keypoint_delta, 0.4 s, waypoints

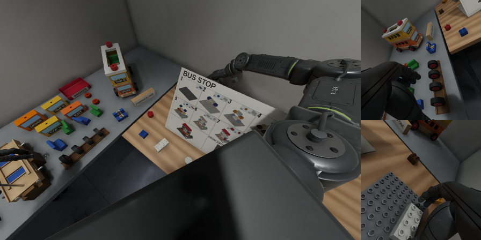R 198 509 531, 0 100 1, -88 0 48, 67, tips 13 -1 104, 20 80 105, 5 80 105, -8 34 55, -18 33 50. L -470 367 42, 0 100 0, -24 0 -97, 81, tips 13 10 103, 18 -89 104, 3 -90 105, -11 -90 102, -24 -88 86. Base. Camera 559, 0 86 51, 100 0 0

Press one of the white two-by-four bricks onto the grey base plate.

R500500500486500507514500492t500509500i500492500m500492500r500500501l500500500 L500500500 B500500500
